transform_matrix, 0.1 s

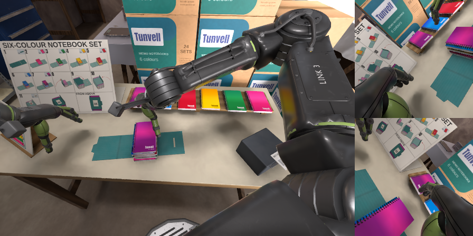R 443 -96 923, 1 1 -100, 100 8 1, 96, tips 15 -29 113, 21 122 113, 4 123 115, -13 124 111, -29 119 90. L 501 158 926, 1 -2 -100, -71 70 -2, 96, tips 15 12 123, 21 -106 124, 4 -106 125, -13 -107 122, -28 -104 102. Base. Camera 93 -34 1321, 59 -29 -75, -44 -90 0
right matrix: -0.078 0.997 0.006 0.443 0.997 0.078 0.012 -0.096 0.011 0.007 -1.000 0.923; gripper: 0.096; thumb: 0.015 -0.029 0.113; index: 0.021 0.122 0.113; middle: 0.004 0.123 0.115; ring: -0.013 0.124 0.111; little: -0.029 0.119 0.090
left matrix: -0.704 -0.710 0.010 0.501 -0.710 0.704 -0.020 0.158 0.007 -0.021 -1.000 0.926; gripper: 0.096; thumb: 0.015 0.012 0.123; index: 0.021 -0.106 0.124; middle: 0.004 -0.106 0.125; ring: -0.013 -0.107 0.122; little: -0.028 -0.104 0.102
base: 0.000 0.000 0.000

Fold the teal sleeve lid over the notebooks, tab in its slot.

right matrix: -0.351 0.936 0.010 0.449 0.936 0.351 0.010 -0.116 0.006 0.013 -1.000 0.926
left matrix: -0.704 -0.710 0.010 0.501 -0.710 0.704 -0.019 0.157 0.006 -0.020 -1.000 0.927
